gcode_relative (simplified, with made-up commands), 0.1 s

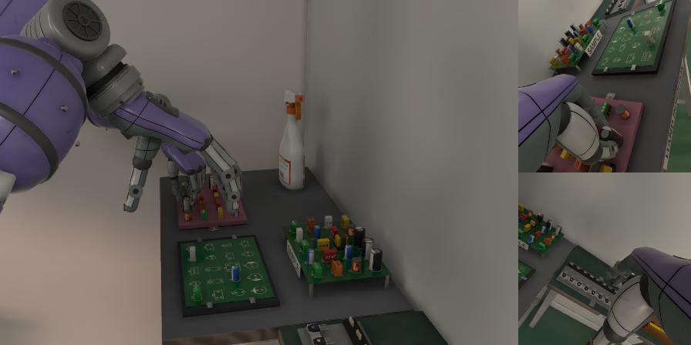R 459 -238 285, 0 0 -100, 100 0 0, 96, tips 15 -12 123, 21 106 124, 4 106 125, -13 107 122. L 463 298 46, 0 0 -100, -73 68 1, 8, tips 15 -30 124, 15 -64 126, 6 -43 74, -10 -40 66. Base. Camera 467 -822 546, 14 92 -37, 99 -15 -1

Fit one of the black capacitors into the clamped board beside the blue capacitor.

T2 G91 G1 X0.0 Y-0.1 Z0.6 A0.0 B0.0 C0.0 S0.0
T2 M100 (thumb) 1.0 -6.8 -1.8
T2 M100 (index) 0.9 4.0 -1.8
T2 M100 (middle) 0.0 0.0 -1.1
